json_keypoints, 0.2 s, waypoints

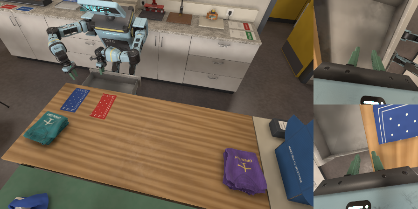R 565 -210 883, 0 22 -97, 100 0 0, 34. L 396 -44 838, 8 -8 -99, -100 0 -8, 34. Base. Camera 1590 691 1865, -66 -11 -74, -20 98 4
{"right": {"points": [564.5, -236.8, 999.6, 537.9, -209.9, 882.6, 591.5, -210.1, 882.7]}, "left": {"points": [386.0, -34.3, 957.7, 368.9, -43.6, 836.3, 422.4, -43.9, 840.6]}, "base": [0.0, 0.0, 0.000]}

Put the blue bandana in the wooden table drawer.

{"right": {"points": [577.7, -233.3, 993.6, 551.4, -204.8, 876.9, 605.0, -204.8, 877.2]}, "left": {"points": [455.4, -33.7, 967.2, 431.4, -52.0, 848.0, 485.1, -52.6, 849.4]}, "base": [0.6, -0.7, 0.000]}
